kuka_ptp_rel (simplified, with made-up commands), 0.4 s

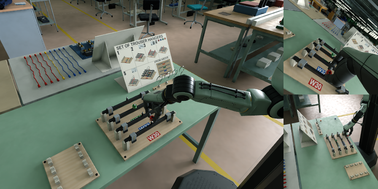R joints -34 -13 117 -29 -81 51, 443 137 134, 0 0 -100, 95 -32 0, 7, tips 20 35 149, 22 70 150, 8 54 76, -14 51 68. Torso joints 827. Base. Camera 177 621 709, 43 -64 -63, -82 -57 2

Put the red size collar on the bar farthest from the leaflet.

PTP_REL {A1 0.09, A2 -0.11, A3 -0.52, A4 0.07, A5 0.70, A6 0.02}
GRIP(0.0)
